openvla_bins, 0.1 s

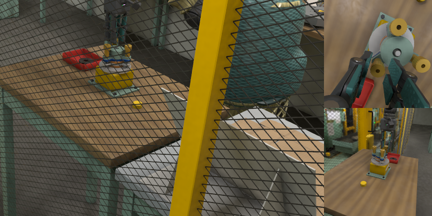R -165 -253 1628, -12 88 46, -61 30 -74, 31. Camera 726, 12 -88 -46

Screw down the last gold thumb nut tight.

128 128 128 133 92 109 71
